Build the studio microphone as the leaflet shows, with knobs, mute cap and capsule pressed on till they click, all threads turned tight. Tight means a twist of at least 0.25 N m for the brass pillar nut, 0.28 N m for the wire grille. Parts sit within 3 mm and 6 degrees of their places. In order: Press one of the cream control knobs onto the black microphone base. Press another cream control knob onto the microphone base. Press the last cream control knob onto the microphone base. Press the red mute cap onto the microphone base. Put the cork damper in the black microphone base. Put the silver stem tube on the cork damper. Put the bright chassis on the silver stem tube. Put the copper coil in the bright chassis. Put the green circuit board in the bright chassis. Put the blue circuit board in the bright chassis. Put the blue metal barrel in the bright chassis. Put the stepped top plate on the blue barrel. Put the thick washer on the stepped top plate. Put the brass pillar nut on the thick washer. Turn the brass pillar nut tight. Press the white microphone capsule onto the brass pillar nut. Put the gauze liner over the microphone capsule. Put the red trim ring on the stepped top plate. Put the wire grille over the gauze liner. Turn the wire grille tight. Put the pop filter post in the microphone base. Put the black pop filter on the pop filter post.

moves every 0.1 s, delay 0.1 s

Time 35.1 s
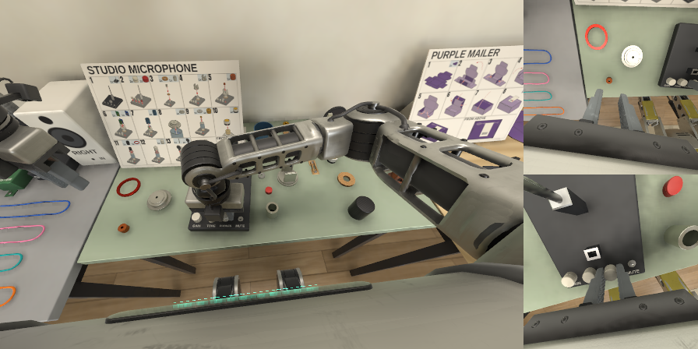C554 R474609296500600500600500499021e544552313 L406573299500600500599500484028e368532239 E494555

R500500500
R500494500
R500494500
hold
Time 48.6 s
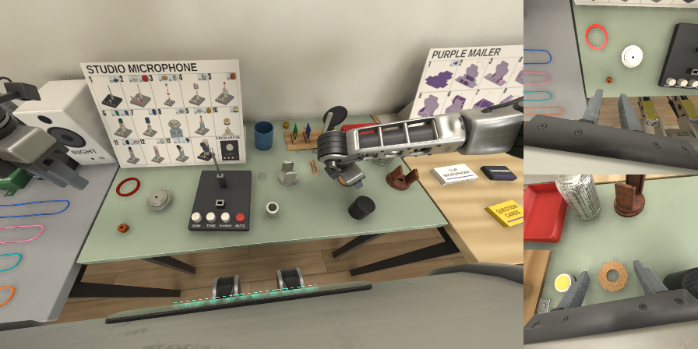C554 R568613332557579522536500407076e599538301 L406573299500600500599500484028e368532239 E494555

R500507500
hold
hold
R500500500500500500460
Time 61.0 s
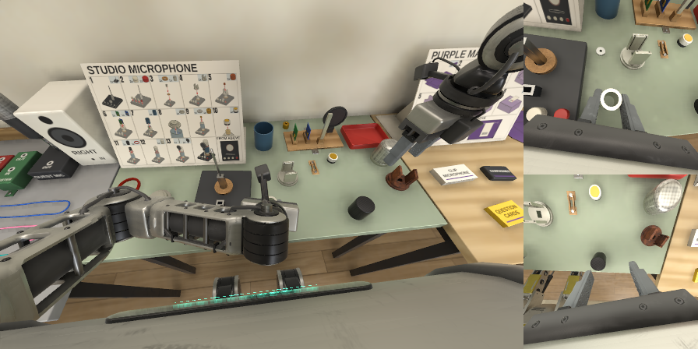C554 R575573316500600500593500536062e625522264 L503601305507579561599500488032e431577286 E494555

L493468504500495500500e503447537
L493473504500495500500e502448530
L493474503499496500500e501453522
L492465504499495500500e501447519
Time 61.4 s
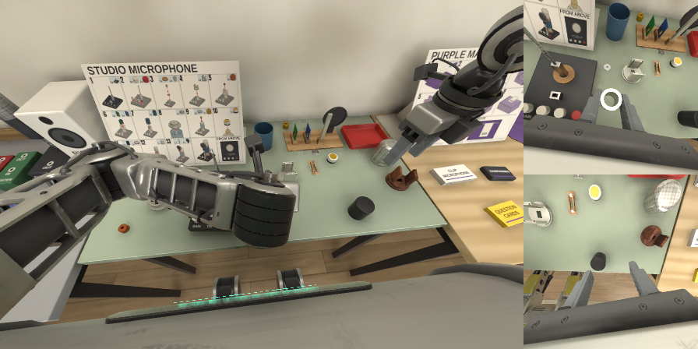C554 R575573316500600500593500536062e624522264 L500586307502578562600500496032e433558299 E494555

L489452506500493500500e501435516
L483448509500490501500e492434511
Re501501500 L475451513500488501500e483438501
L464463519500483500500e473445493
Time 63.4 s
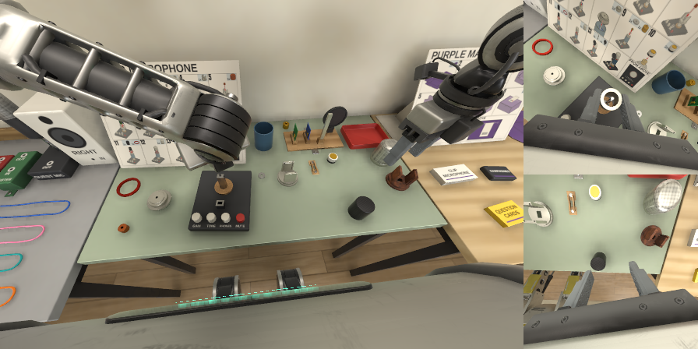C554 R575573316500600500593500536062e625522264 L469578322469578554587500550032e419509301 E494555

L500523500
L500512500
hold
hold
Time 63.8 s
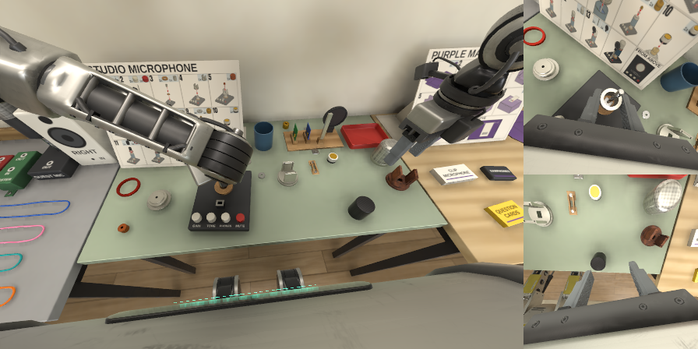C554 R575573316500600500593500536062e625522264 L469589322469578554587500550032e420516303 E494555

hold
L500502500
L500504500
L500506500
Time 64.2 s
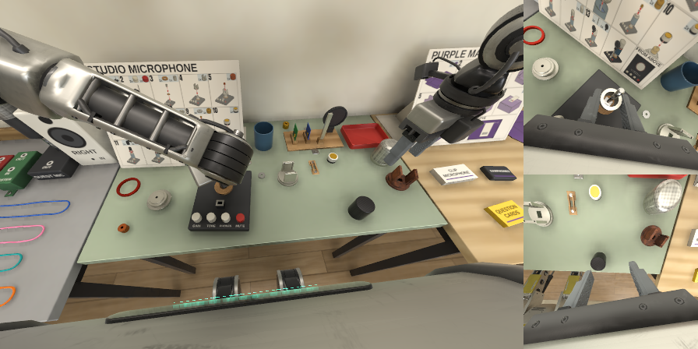C554 R575573316500600500593500536062e624522264 L469589322469579554587500549032e420517303 E494555

L500506500
L500504500
hold
hold
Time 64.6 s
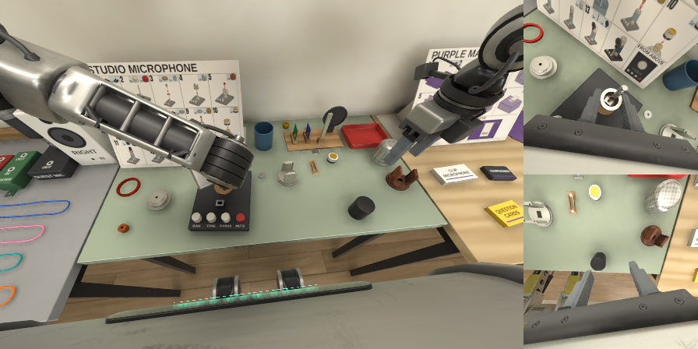C554 R575573316500600500593500536062e624522264 L469591322469579554587500549032e421518303 E494555

hold
L500509500
L500518500e506510502
Re500497500 L501522500e506512502
L500522500e506514502
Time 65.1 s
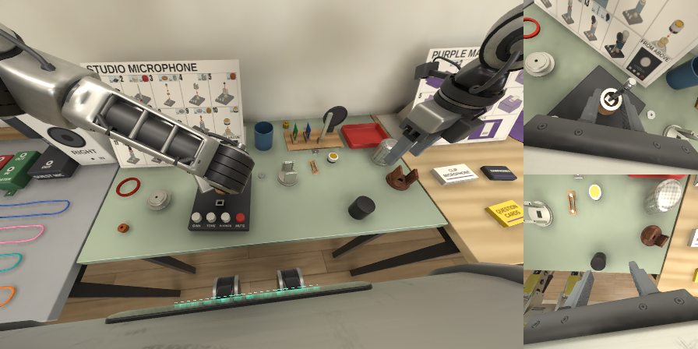C554 R575573316500600500593500536062e625522264 L469596322469578554587500550032e422520304 E494555

L500519499e503510502
L500513499
L500506500
hold
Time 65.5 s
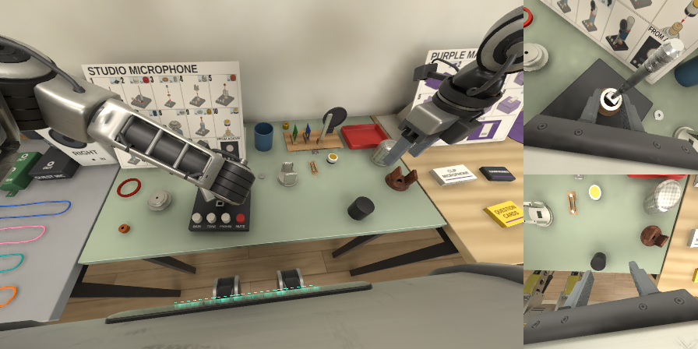C554 R575573316500600500593500536062e625522264 L469604322469578554587500549032e424526305 E494555

hold
L500501500499500500510
hold
hold
hold
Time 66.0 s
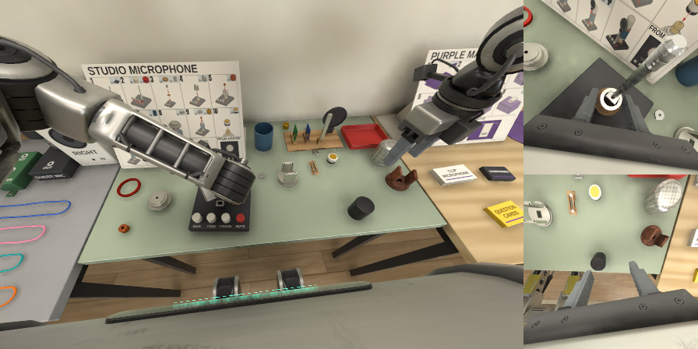C554 R575574316500600500593500536062e624522264 L469604322469579553587501550042e424526304 E494555

R499500501500501500500 L501498499
R493503503500507500500 L504491494
R486507504499513500500 L507483489
R478511506500520500500 L508477486
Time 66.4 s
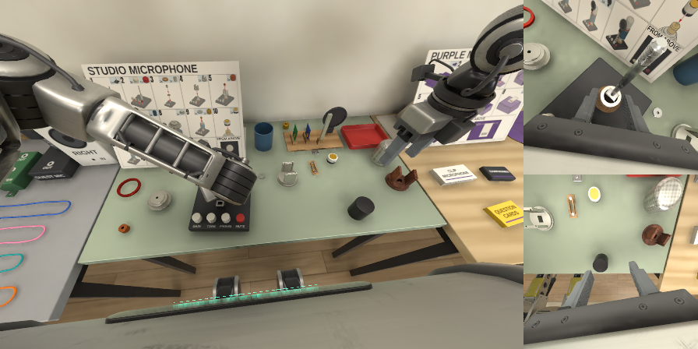C554 R573574317500600500596500529062e624521265 L470602320469579553587501549042e424525305 E494555

R472514509500526500500 L508473486
R469515510500529500500 L505464491499501499500e499477497
R468516510500531501508 L501455496498503499500
R467516510501531501500e482492530 L496448498496504500500
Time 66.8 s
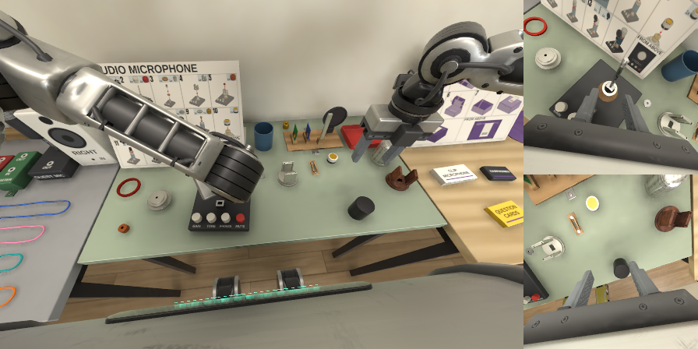C554 R562579320501600499600499496062e619518277 L473590316470579553587500549042e425518304 E494555

R467515510501531500500 L488448497495504500500
R467516510500531500500 L472460494491509498500
R467516510500531501500 L457475490486514498500
R467515510500531501500 L448489488484515497500
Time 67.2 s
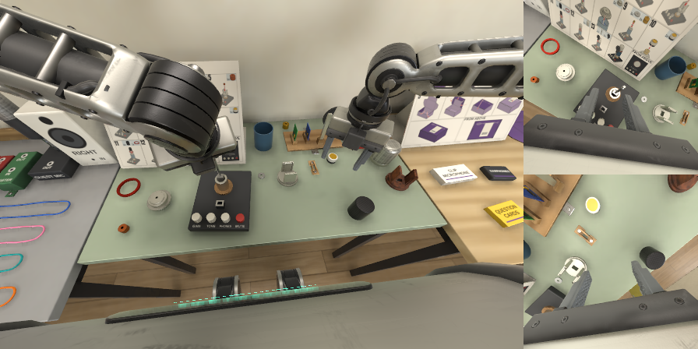C554 R546588325500600499584499446070e609516291 L464568313478586547593503538042e410506296 E494555

R467515510500531500500 L445498487485514497500
R468516510500530500500e470501525 L444502486485514498500
R468516510501530500500 L443503486485515498500
R469515509501530500500 L443505486485515498500
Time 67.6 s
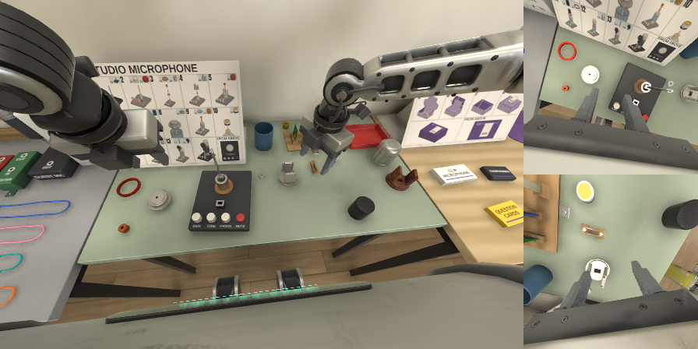C554 R532594330500600499551499414070e597517303 L440567307490595529599505515042e380511271 E494555

R470514508500528501500 L443508486486514498500
R477511507500522501500 L445511486486513498500
R485508505500515500500 L449512487487513499500
R492504503501508500500 L459511490490511499500
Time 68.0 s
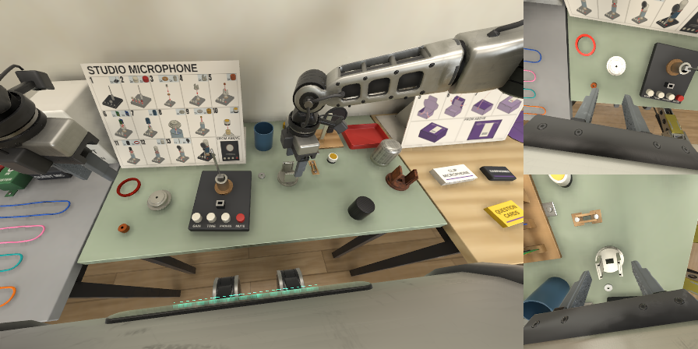C554 R521600333500600499519499402070e585520311 L419570302498599512600502496042e369521245 E494555

L471508493492507500500
L485504496
L496501499499501501500
hold
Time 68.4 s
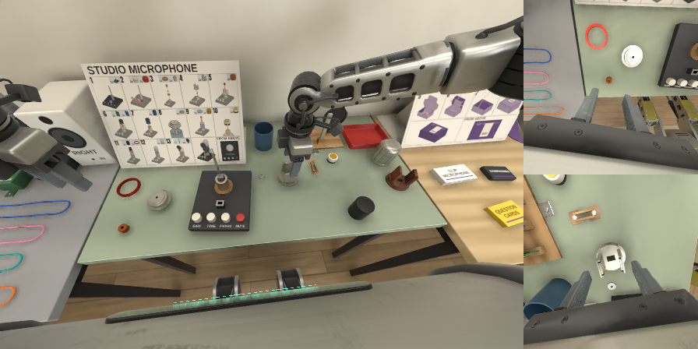C554 R519601334500600500512500401070e583520312 L406573299500600500599500485042e368524237 E494555

L500500500500500500500
hold
R500502500
R500508500
R500515499499501500500
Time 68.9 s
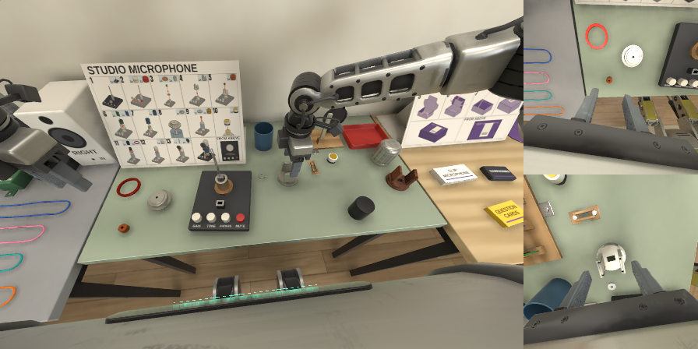C554 R519601334500600500512500401070e583520312 L406573299500600500599500484042e368524237 E494555

R500518500
R500517500
R500510500
hold
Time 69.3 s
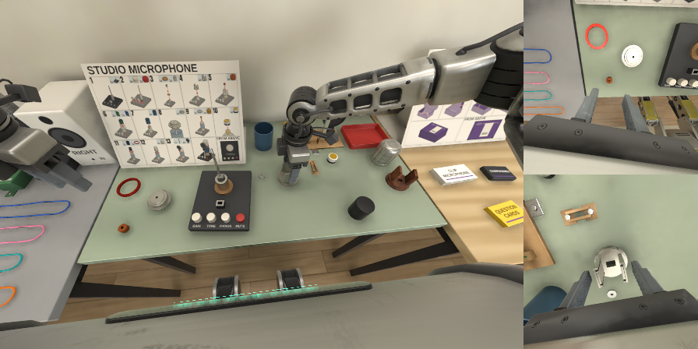C554 R519608333500600499511499401070e582524312 L406573299500600500599500484042e368524237 E494555

hold
R500499500500500500460
R500499500500500500460
R500500500500500500460
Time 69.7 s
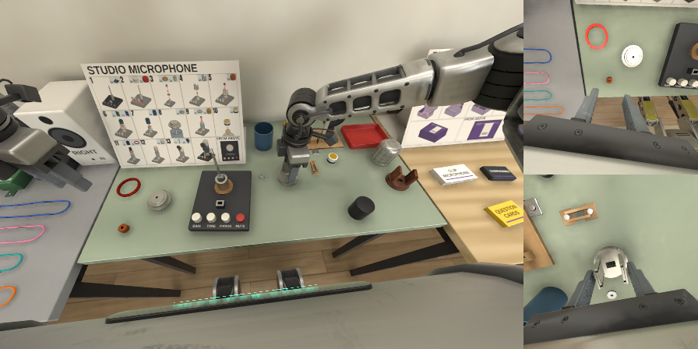C554 R519609333500600499511499401055e582525312 L406573299500600500599500484042e368524237 E494555

R500500500500500500490
R500500500500500500490
R500500500500500500490
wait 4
R497487499500498500500
R494473499500494500500
R488457498501489501500e498476499
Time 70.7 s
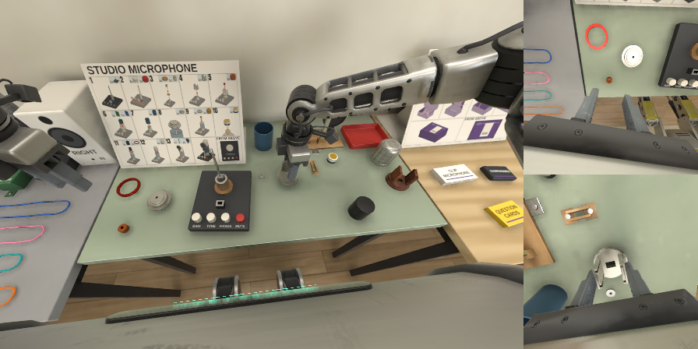C554 R519605333500600499513499401048e582524312 L406573299500600500599500484042e368524237 E494555

R485446496500486500500
R483441496500484500500
R482442496500483500500
R482442496500483500500
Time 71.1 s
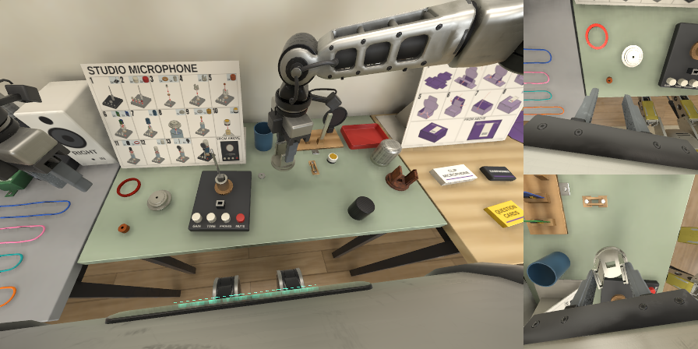C554 R512583332500600499535499406048e580513312 L406573299500600500599500484042e368524237 E494555

R481443495500483500500
R476448494500481500500
R470457493501479500500e474479500
R468470492501475501500e472486502
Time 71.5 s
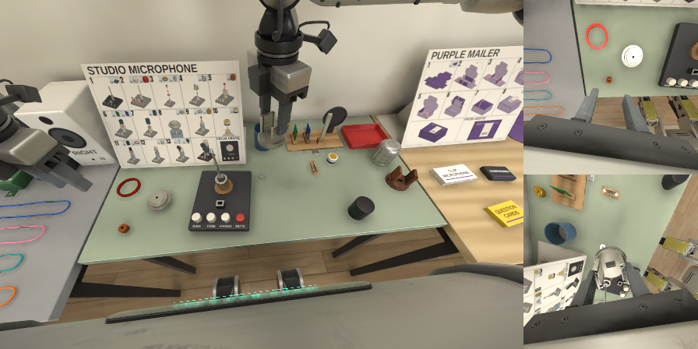C554 R502559329500600499559499420048e574503312 L406573299500600500599500484042e368524237 E494555

R468482492500472501500e471494504
R466492492500471500500e468499505
R463497491500470500500e465502504
R464499491500470500500e466504503
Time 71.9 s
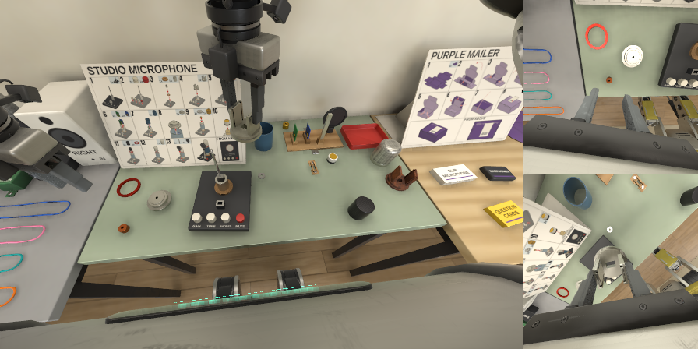C554 R488553326500600500587500451048e561500313 L406573299500600500599500484042e368524237 E494555

R466500492500471500500e468504501
R469502492500474501500
R472506493500479501500
R482512496500487500500
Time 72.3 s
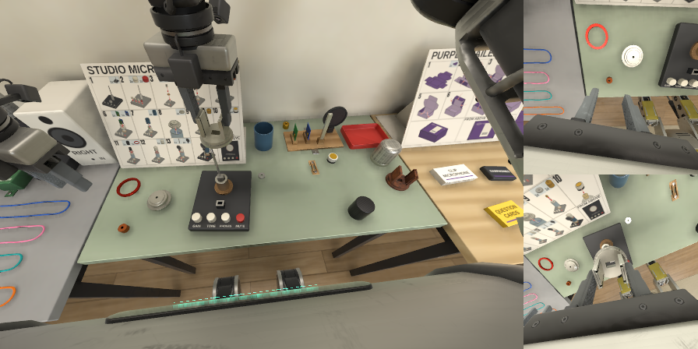C554 R473554322500600499600500491048e546501314 L406573299500600500599500484042e368524237 E494555

R493517498501494500500
R499513499
hold
hold
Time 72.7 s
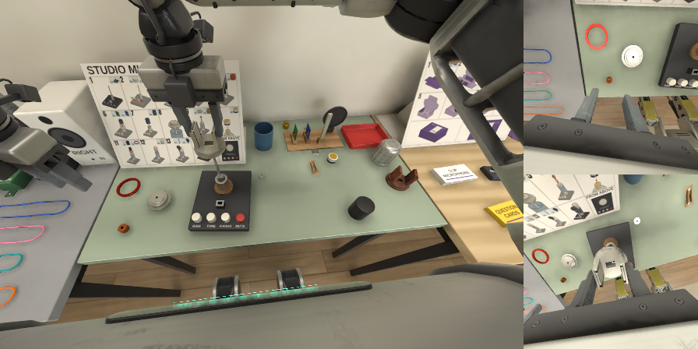C554 R470560321500600500600500500048e542505314 L406573299500600500599500484042e368524237 E494555

hold
R501507501499500500500
R501516501
R500527500
R500533499
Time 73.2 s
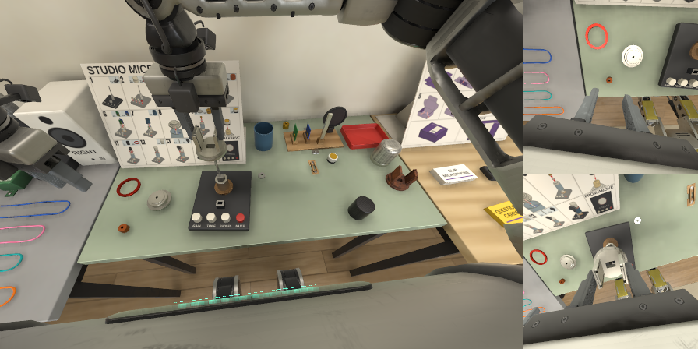C554 R470562322500600499600500500048e542507315 L406573299500600500599500484042e368524237 E494555

R500537499
R500537500
R500530500
R500520500
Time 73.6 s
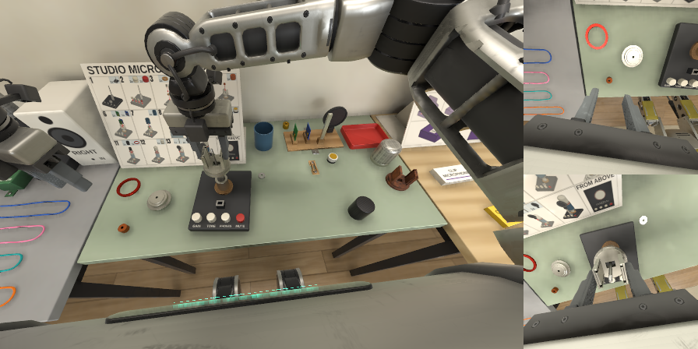C554 R470577321500600499600500500048e541515317 L406573299500600500599500484042e368524237 E494555

R500510500
hold
hold
hold
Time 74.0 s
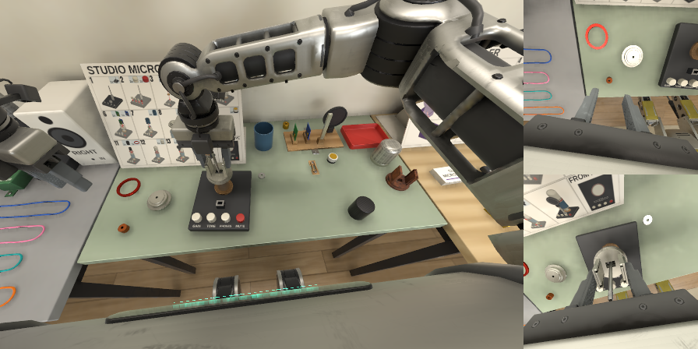C554 R470586321500600499600500500048e541519317 L406573299500600500599500484042e368524237 E494555

hold
R500500499
R500503499
R500505499
R500505500
R500503500
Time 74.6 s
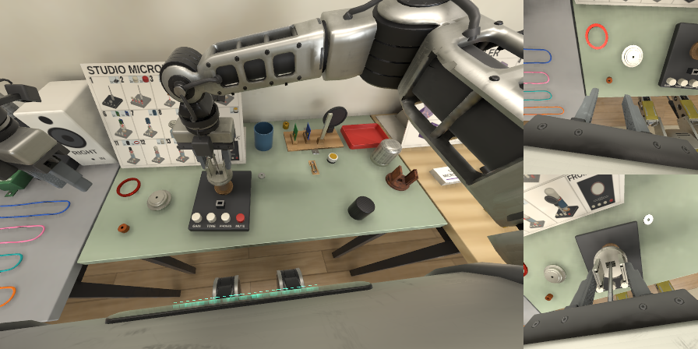C554 R470587321500600499600500500048e541519317 L406573299500600500599500484042e368524237 E494555

hold
hold
hold
R500503499
R500507499
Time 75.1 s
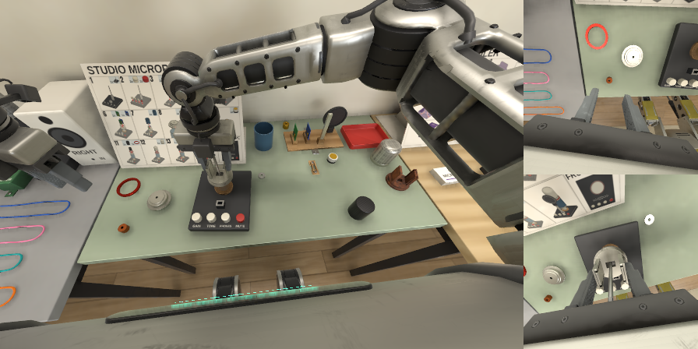C554 R470588321500600499600500500048e541520317 L406573299500600500599500484042e368524237 E494555

R500505500
hold
hold
R500501500500500500510
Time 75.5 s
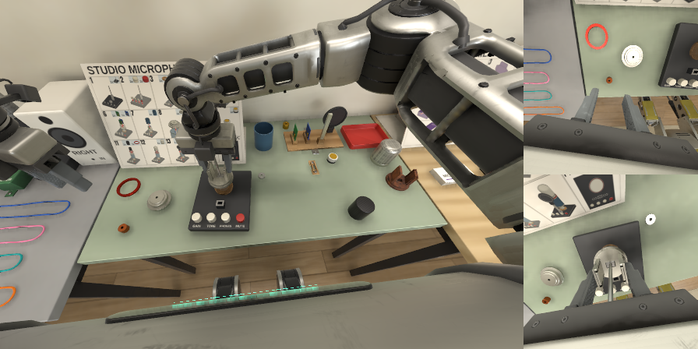C554 R470591321500600499600500500048e540521317 L406573299500600500599500484042e368524237 E494555

R500501500500500500508
hold
hold
R500493500 L500507499500503500500
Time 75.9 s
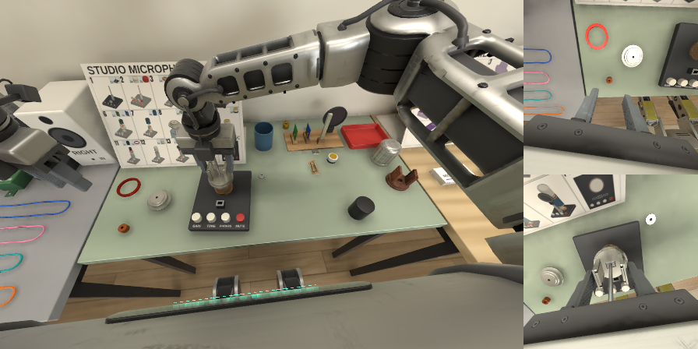C554 R470591321500600499600500500056e540521317 L406573299500600500599500484042e368524237 E494555

R500482500 L500519497500508500500
R500469500e502480498 L500533493500514500500
R500458500500499500500 L500546491500519500500
R506451499 L500553489500522500500
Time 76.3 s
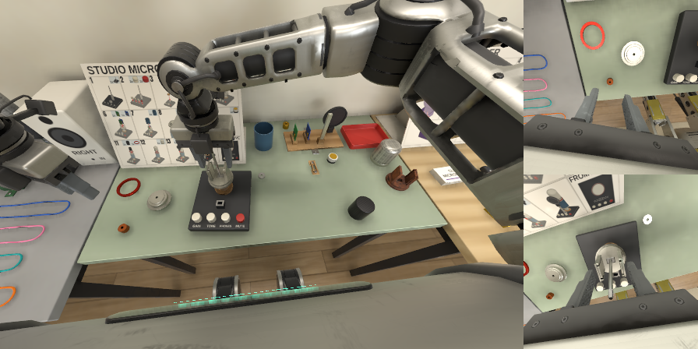C554 R470583321500600499600500500056e541517317 L406581297500600500596500473042e368525236 E494555

R517449499500498500500 L500555489500523500500
R533458499500496500500 L500547490500520500503
R549476498500494500500 L500535493500515500500
R559491498500494500500 L500521496501509500500e499500503
